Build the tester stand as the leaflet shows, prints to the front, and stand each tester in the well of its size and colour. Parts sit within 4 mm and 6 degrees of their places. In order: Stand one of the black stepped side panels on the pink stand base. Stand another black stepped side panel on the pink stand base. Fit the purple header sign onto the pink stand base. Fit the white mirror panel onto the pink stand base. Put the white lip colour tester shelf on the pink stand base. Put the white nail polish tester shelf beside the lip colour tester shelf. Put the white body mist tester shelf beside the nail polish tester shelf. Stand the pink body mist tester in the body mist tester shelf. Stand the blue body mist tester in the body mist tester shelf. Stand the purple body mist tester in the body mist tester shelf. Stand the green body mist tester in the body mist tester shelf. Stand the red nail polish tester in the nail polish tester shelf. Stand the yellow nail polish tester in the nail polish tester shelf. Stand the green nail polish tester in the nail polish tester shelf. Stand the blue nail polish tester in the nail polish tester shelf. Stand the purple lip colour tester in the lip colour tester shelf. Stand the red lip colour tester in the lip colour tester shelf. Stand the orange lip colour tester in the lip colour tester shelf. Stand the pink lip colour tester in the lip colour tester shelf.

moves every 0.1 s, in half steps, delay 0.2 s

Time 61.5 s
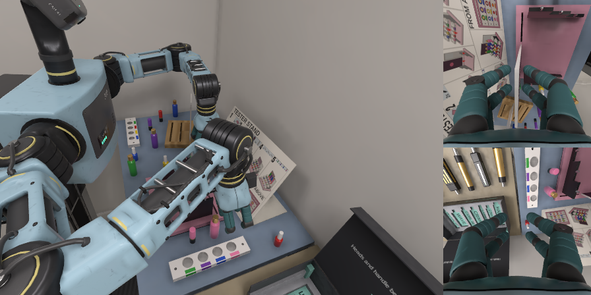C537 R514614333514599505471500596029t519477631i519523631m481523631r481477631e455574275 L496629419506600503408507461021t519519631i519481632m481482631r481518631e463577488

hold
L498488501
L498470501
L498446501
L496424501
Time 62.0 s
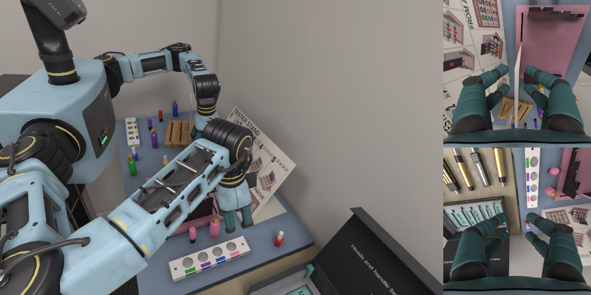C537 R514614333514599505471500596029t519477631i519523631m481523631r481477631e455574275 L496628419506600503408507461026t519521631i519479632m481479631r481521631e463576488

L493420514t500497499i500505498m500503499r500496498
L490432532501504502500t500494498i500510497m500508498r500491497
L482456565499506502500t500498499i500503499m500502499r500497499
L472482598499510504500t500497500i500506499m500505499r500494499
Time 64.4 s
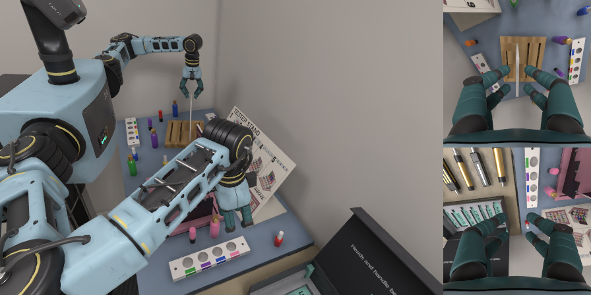C537 R514614333514599505471500596029t519477631i519523631m481523631r481477631e455574275 L473624507497600500400497491021t519519631i519481631m481481631r481519631e400581518

L498502499
L498520499
L495542497499502498500
L491554498
L489552499499500496500t500496500i500504501m500505500r500495500
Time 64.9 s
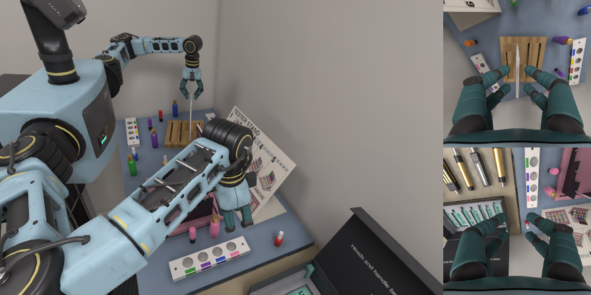C537 R514614333514599505471500596029t519477631i519523631m481523631r481477631e455574275 L473626507497600500400497491021t519519631i519481631m481481631r481519631e400581518

L489534499
Lt500495500m500505500r500495500
Lt500495500i500505500m500505500r500495500
Lt500495500i500506500m500505500r500495500
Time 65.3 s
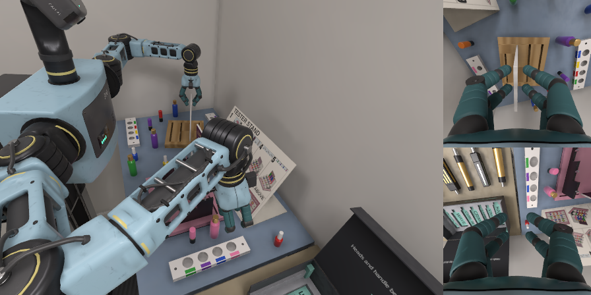C537 R514614333514599505471500596029t519477631i519523631m481523631r481477631e455574275 L472634507498600499400498491016t519516631i519484631m481484631r481516631e397581518

Lt500495500i500506500m500505500r500495500
Lt500495500i500506500m500505500r500495500
Lt500495500i500506500m500505500r500495500
Lt500499500i500503499m500502499r500498499
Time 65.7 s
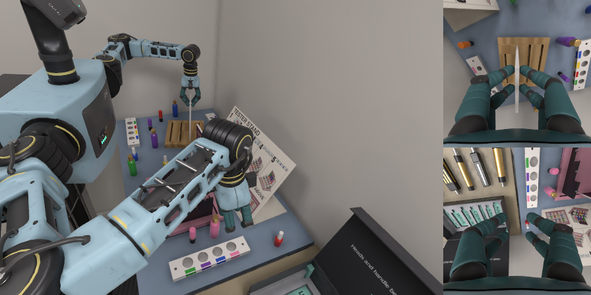C537 R514614333514599505471500596029t519477631i519523631m481523631r481477631e455574275 L472634507499600499400498491003t519510631i519490632m481490631r481510632e397581518

Lt500492496i500515493m500514493r500486493
Lt500484491i500526484m500525485r500475485
Lt500479487i500532478m500531479r500469479
L499496498t500480488m500530480
L498476499
L499450498
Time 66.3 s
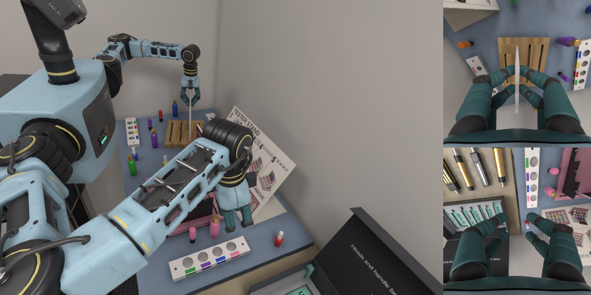C537 R514614333514599505471500596029t519477631i519523631m481523631r481477631e455574275 L472634507498600499400498491000t519508630i519492631m481492631r481508631e397581518

L500428494
L506418482
L520430451500498500500
L537450420500494500500
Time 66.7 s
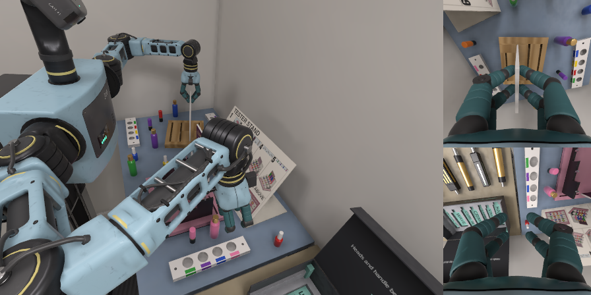C537 R514614333514599505471500596029t519477631i519523631m481523631r481477631e455574275 L472626506499600499400499491000t519508630i519492631m481492630r481508630e398581518

L550468392500492500500
Re501500502 L559478372498490501500e606490494
L563480363498490499500
L562482361498490499500
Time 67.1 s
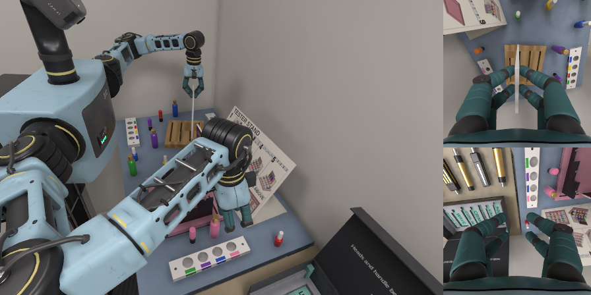C537 R514614333514599504471500596029t519477631i519523631m481523631r481477631e455574275 L477618496499600499401499489000t519508630i519492631m481492630r481508630e407580519

L562484359498492499500
L561486357498492499500
L563488357497492497500
L563492357e620480429
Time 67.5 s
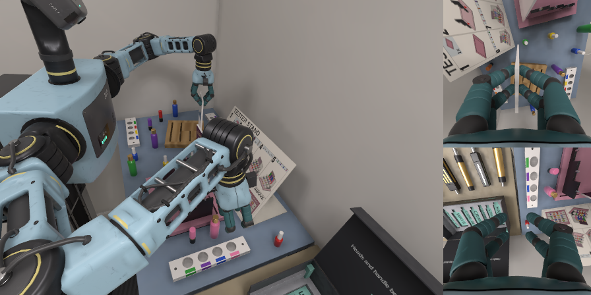C537 R514614333514599504471500596029t519477631i519523631m481523631r481477631e455574275 L488615473499600499401498483000t519508630i519492631m481492630r481508630e427578515

L563494357497494497500
L563496357
L561498357498496499500
L559502356497496497500
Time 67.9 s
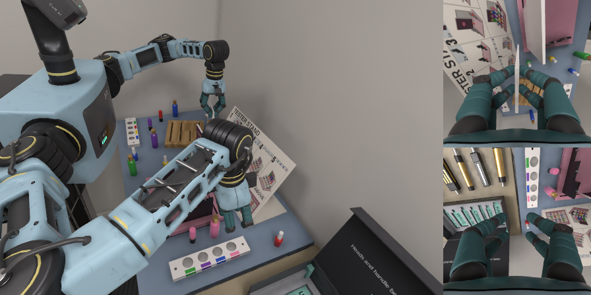C537 R514614333514599504471500596029t519477631i519523631m481523631r481477631e455574275 L500614449499600498402499480000t519508630i519492631m481492630r481508630e448575504

L552506354497494497500
L541508352497492497500e568492381
L519514354497486497500e551492389
L496522360495482495500
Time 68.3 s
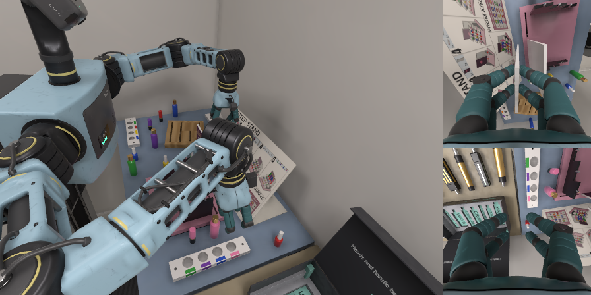C537 R514614333514599504471500596029t519477631i519523631m481523631r481477631e455574275 L510614425499600497403498477000t519508630i519492631m481492630r481508630e464574486

L466532387495480495500
L447540417495482495500
L449544456495486497500
L463540485
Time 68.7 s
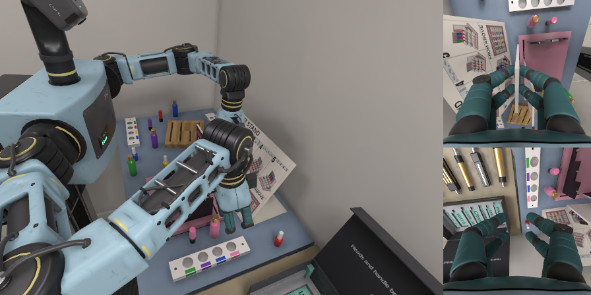C537 R514614333514599505471500596029t519477631i519523631m481523631r481477631e455574275 L511617402500600496405499468000t519508630i519492631m481492630r481508630e472573469

L479528499498496499500
hold
hold
hold
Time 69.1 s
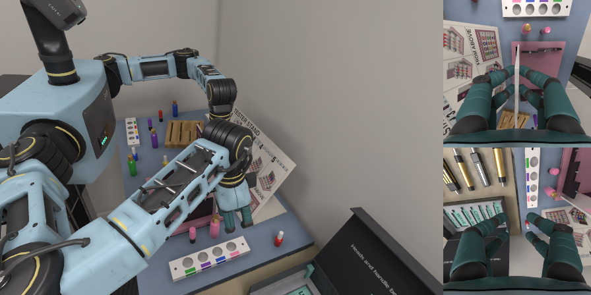C537 R514614333514599505471500596029t519477631i519523631m481523631r481477631e455574275 L505624396502600494407500463000t519508630i519492631m481492630r481508630e472576469

hold
hold
hold
L497498503
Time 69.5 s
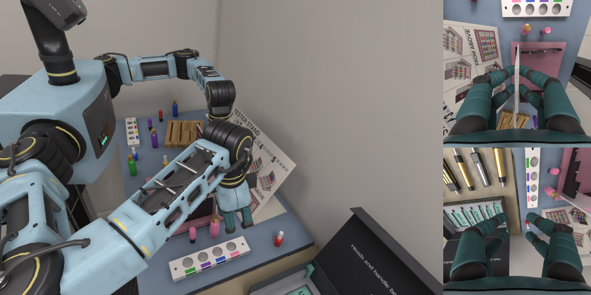C537 R514614333514599505471500596029t519477631i519523631m481523631r481477631e455574275 L504625396502600494407500462000t519508630i519492631m481492630r481508630e472576469

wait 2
L497500503
L497504505501498498500
L497510505503498495500
L497512505
L497514503501498498500
L497512503
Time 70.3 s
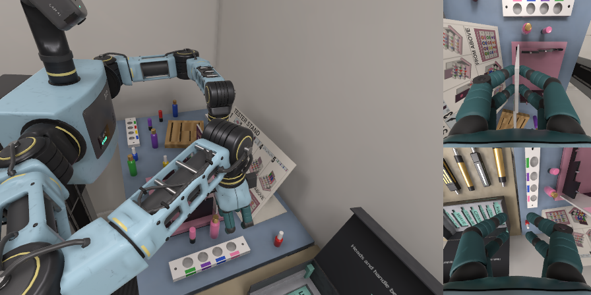C537 R514614333514599505471500596029t519477631i519523631m481523631r481477631e455574275 L504626396504600495408501462000t519508630i519492631m481492630r481508630e472577469

L497512503
hold
L499504502
L502502499t500482489i500531478r500471481
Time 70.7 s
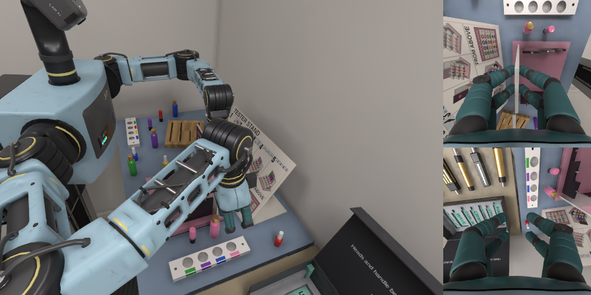C537 R514614333514599505471500596029t519477631i519523631m481523631r481477631e455574275 L504628396505600496408503461000t519508630i519492631m481492630r481508630e472578469

L505502497
L509502494
L509502494
L509500494
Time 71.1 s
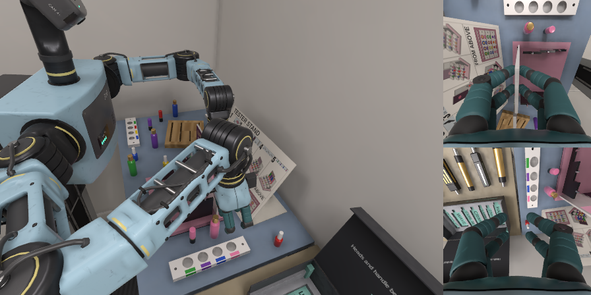C537 R514614333514599505471500596029t519477631i519523631m481523631r481477631e455574275 L505629396504600496408503461000t519508630i519492631m481492630r481508630e472578469

L509500494
L508500492
L508500492
L508500490
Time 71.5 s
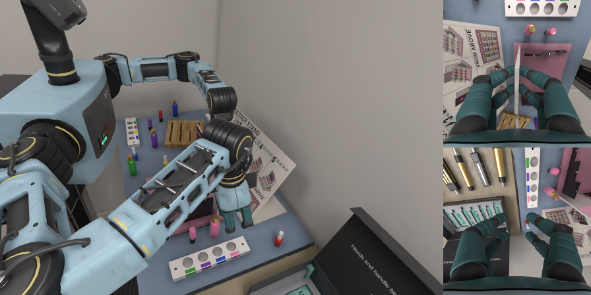C537 R514614333514599505471500596029t519477631i519523631m481523631r481477631e455574275 L507629395504600496408502461000t519508630i519493631m481492630r481508630e473578467

L506500490
L505500488
L503498489
L503496489
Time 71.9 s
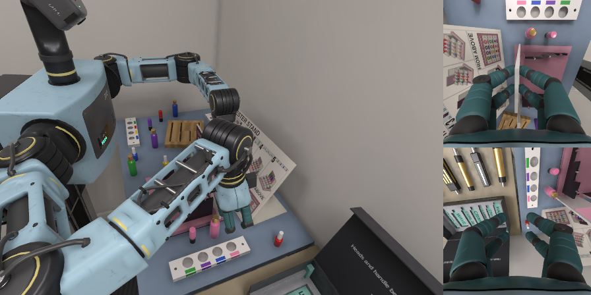C537 R514614333514599505471500596029t519477631i519523631m481523631r481477631e455574275 L508629393504600496408502461000t519508630i519493631m481492630r481508630e474578464

L504496491
L503498489
L504498491
L499498496
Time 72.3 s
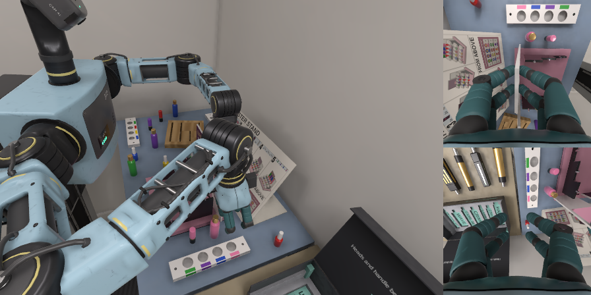C537 R514614333514599505471500596029t519477631i519523631m481523631r481477631e455574275 L510629390504600496408502461000t519508630i519493631m481492630r481508630e474578461

L495498503
L490498509
L489498511e500494506
L489498511e498492509
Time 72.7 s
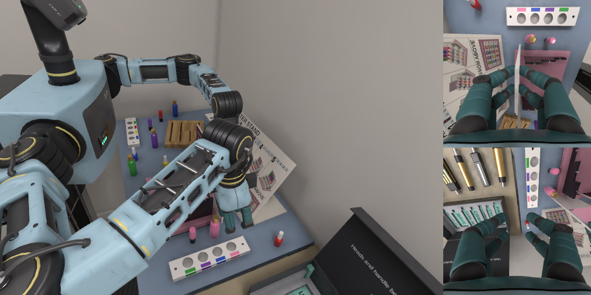C537 R514614333514599505471500596029t519477631i519523631m481523631r481477631e455574275 L510629389504600496408502461000t519508630i519493631m481492630r481508630e474578461

L489500513
L487500514
L487500514
L487498514t500482491
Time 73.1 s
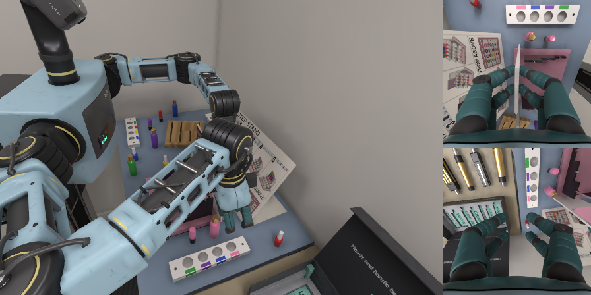C537 R514614333514599505471500596029t519477631i519523631m481523631r481477631e455574275 L509629391505600496408503461000t519508630i519493631m481492630r481508630e474577463

L487498512
L487498512
L489498513501500502500
L491498515
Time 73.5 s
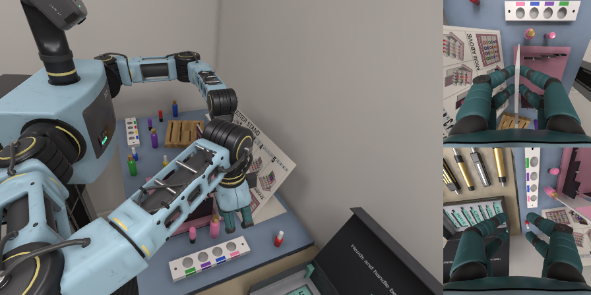C537 R514614333514599505471500596029t519477631i519523631m481523631r481477631e455574275 L507629393505600496408503461000t519508630i519493631m481492630r481508630e473577465

L491498515
L492498517502500501500
L494498516
L493498514507500502500
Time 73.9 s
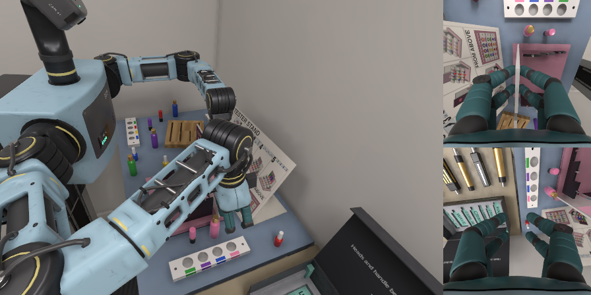C537 R514614333514599505471500596029t519477631i519523631m481523631r481477631e455574275 L506629395504600496408502461000t519508630i519493631m481492630r481508630e473577468

L494498510509500504500
hold
hold
L498502501
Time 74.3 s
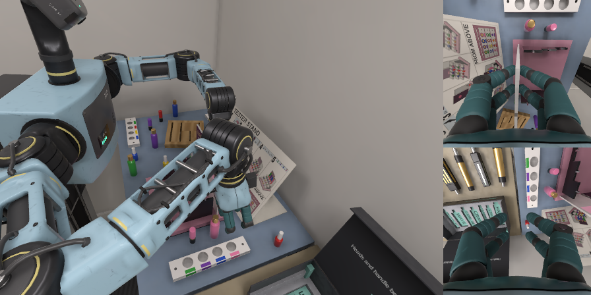C537 R514614333514599505471500596029t519477631i519523631m481523631r481477631e455574275 L505629397503600499408502461000t518508630i519493631m481492630r481508630e473577468

L498506501502500499500
L498510501
L499512498
L499512498
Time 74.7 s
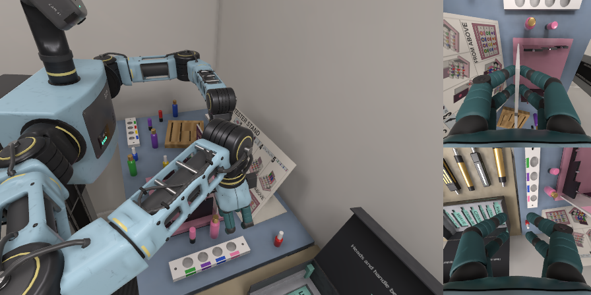C537 R514614333514599505471500596029t519477631i519523631m481523631r481477631e455574275 L505629397502600500408502461000t519508630i519493630m481492630r481508630e473577467

L499512498
L498510499
L498510499
L498510499
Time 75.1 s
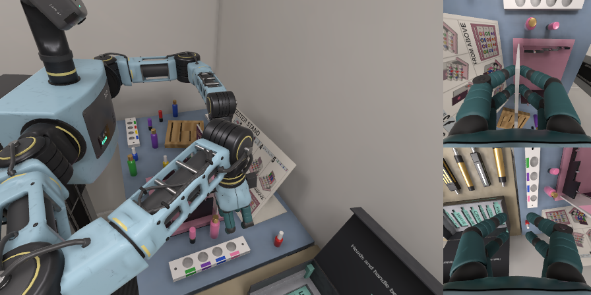C537 R514614333514599505471500596029t519477631i519523631m481523631r481477631e455574275 L505632396502600501408503461000t519508630i519493630m481492630r481508630e473578466

L499510498
hold
L498504501
hold
